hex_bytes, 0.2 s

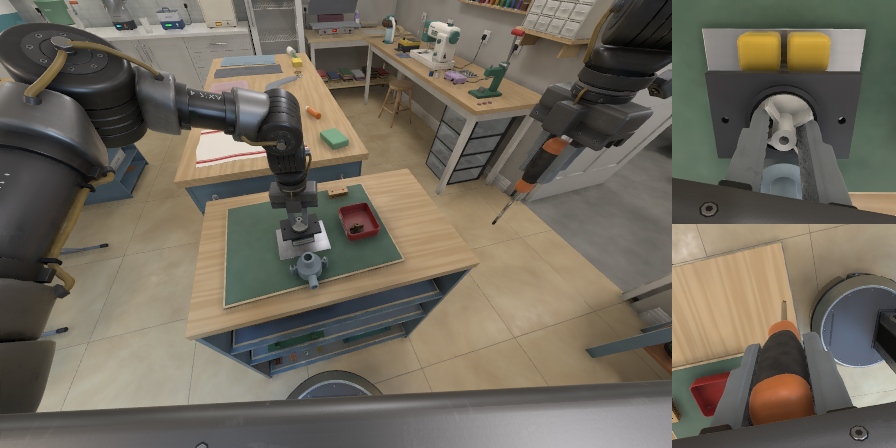R 354 239 326, 2 100 0, 27 0 -96, 29. L -101 465 405, 0 100 0, 100 0 6, 22. Base. Head -2 50. Camera 568, 0 76 65, 100 0 0

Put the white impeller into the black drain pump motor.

800800800800800800FFC800800821800800800D6C800800800800800
